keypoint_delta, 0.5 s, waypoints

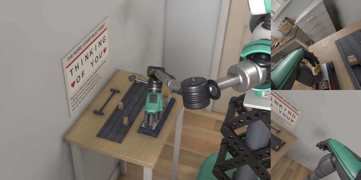R 243 661 1635, 0 100 0, -93 0 38, 96, tips 15 -12 123, 21 106 124, 4 106 125, -13 107 122, -28 104 102. L 60 1049 1154, 0 100 -3, 12 3 99, 28, tips 15 -25 124, 24 -68 125, 6 -69 125, -10 -41 66, -21 -39 59. Base. Camera 1939, 0 60 80, 100 0 0

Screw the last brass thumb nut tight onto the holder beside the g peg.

R500500500 L500500500497499474503501525t502476492i498515496m500513496r500500497l500500497 B500500500
